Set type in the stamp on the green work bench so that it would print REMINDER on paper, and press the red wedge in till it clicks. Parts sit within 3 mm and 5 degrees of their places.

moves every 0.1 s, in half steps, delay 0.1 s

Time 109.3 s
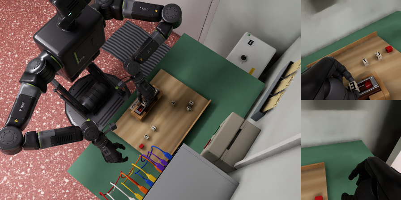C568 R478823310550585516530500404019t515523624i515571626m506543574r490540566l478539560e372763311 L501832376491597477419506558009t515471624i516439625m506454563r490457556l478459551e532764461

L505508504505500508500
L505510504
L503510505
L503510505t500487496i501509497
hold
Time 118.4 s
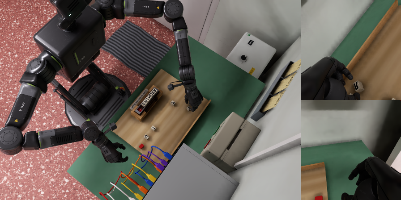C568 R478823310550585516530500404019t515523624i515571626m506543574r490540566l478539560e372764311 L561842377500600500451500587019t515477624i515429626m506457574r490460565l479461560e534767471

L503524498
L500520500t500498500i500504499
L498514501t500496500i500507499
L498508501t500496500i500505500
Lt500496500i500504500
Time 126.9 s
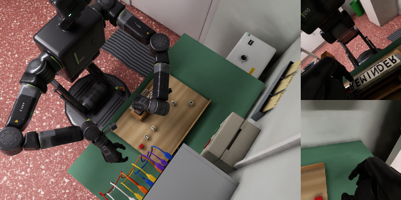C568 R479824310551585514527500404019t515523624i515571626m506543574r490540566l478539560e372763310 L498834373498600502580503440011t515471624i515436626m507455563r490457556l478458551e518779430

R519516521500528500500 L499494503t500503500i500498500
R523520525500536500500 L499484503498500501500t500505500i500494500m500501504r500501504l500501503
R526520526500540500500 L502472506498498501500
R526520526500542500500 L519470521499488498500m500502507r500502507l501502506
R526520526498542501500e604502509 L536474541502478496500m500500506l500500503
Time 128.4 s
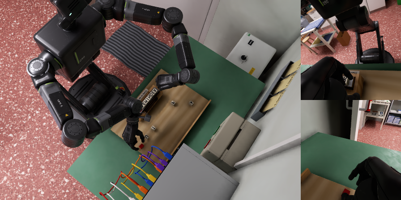C568 R496840324542585468440500420019t515523624i515571626m506543574r490540566l478539560e429773321 L528826403499599515600501497019t514477624i515429626m507457574r490460566l478461559e533774463

R512508511500518500500e540490529 L564490566512462500500e506496558
R507504507500514500500e527492520 L567490566512460500500e505496552
R503502505e515496512 L567492566510460501500e504496550
L567492566510460501500
L563492564509462503500
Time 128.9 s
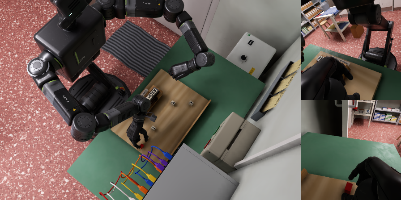C568 R499842326537585463430500429019t515523624i515571626m506543574r490540566l478539560e438772327 L544825420493597522595501530019t514477624i515429626m507457574r490460566l478461559e535773478

L562492562509462503500
L553494556508468502500
L545494547508472502500
L530494531506482501500
L517494520503488501500
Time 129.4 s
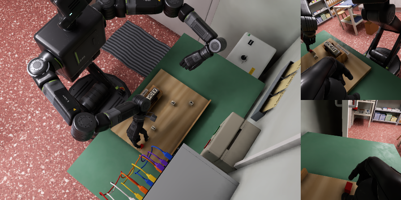C568 R499842326537585463430500429019t515523624i515571626m506543574r490540566l478539560e438772327 L557824433483595525584500555019t514477624i515429626m507457574r490460566l478461559e535774486

L508496509
hold
L497498499500500500500
hold
hold
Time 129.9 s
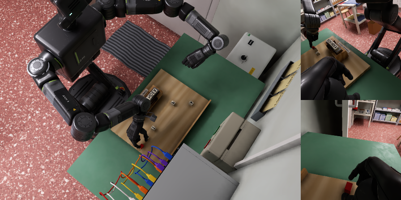C568 R499842326537585463430500429019t515523624i515571626m506543574r490540566l478539560e438772327 L559824435482595525582500558019t514477624i515429626m507457574r490460566l478461559e535774486

L497496499
hold
R495498496
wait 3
R496502498
R495506496
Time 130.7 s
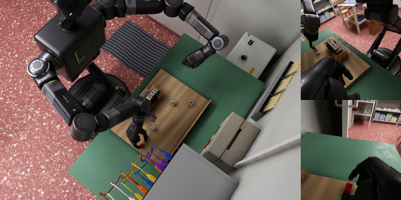C568 R499842326537585463430500429019t515523624i515571626m506543574r490540566l478539560e438772327 L559823435482595525582500558019t514477624i515429626m507457574r490460566l478461559e535774486

R491516494
R491522494
R492524495
R496520498t500502500i500496499
R497514499t500504500i500494499
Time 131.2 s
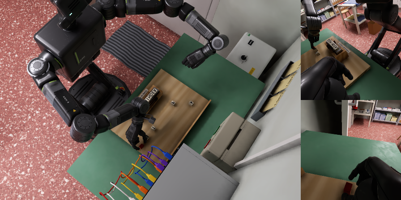C568 R498846324537585463430500429019t515523624i515571626m506543574r490540566l478539560e437775326 L559823435482595525582500558019t514477624i515429626m507457574r490460566l478461559e535774486

R497508499t500504500
Rt500504500i500497500
R497500499t500504500i500497500
hold
Rt500504500i500497500
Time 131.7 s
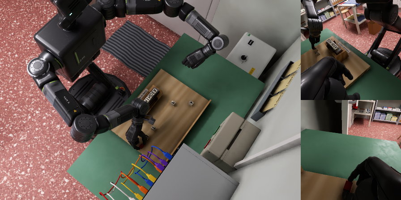C568 R498848324537585463430500429010t516528624i516564625m507543574r490540566l478539560e437776326 L559823435482595525582500558019t514477624i515429626m507457574r490460566l478461559e535774486

Rt500501500i500499500
Rt500505498i501495498m500500498r500500499l501500498
Rt500510497i501491497m500500497r500500497
Ri501490497m500500497l501500497
R498490504500496500500m500500497r500500497
R497480507500490500500t501510498m500500497r500500497l501500497
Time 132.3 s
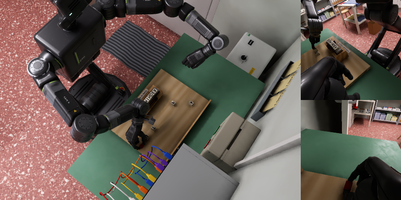C568 R498848325537585463430500428008t515530624i515562625m507543571r490540563l479539557e437776326 L559823435482595525582500558019t514477624i515429626m507457574r490460566l478461559e535774486

R495472515498480501500m500500497r500500497
R492472522498470501500m500500497r500500497l500500498
R492474529498462501500m500500497r500501497l500500498
R492474531498460501500
R493476533498460501500m500500497r500501498l500501498
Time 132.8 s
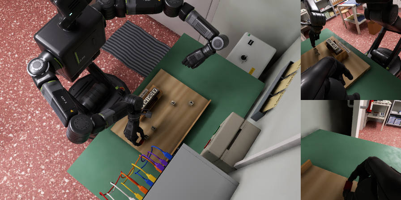C568 R497842330545585472450498414008t515530624i515563625m507544566r490541558l479539553e434770324 L559823435482595525582500558019t514477624i515429626m507457574r490460566l478461559e535774486

R492478531498460501500
R492480531498458501500
R492480531497458502500m500501499r499501499l500501499
R493480533496458500500
R493480533497458499500
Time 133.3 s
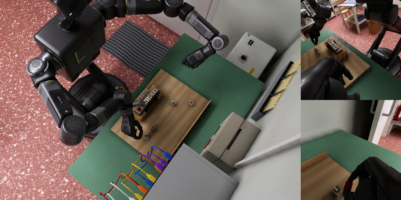C568 R496838338550585485478496403008t515530624i515563625m507544563r490542557l478541551e429765321 L559823435482595525582500558019t514477624i515429626m507457574r490460566l478461559e535774486

R493480533497458499500r500502499l500501499
R493482533498460501500
R493482533497460499500
R493482533497458499500
R493482533497458499500e473476491
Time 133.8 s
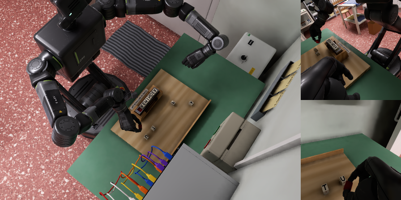C568 R495834347552585502515493401008t515530624i515563625m507545563r490544556l478542550e422759318 L559823435482595525582500558019t514477624i515429626m507457574r490460566l478461559e535774486

R494482535499458498500 Le501492497
R493484533499460498500
R496480534499458498500
R493486533497460499500e465502482
R496484534499460498500e456514480
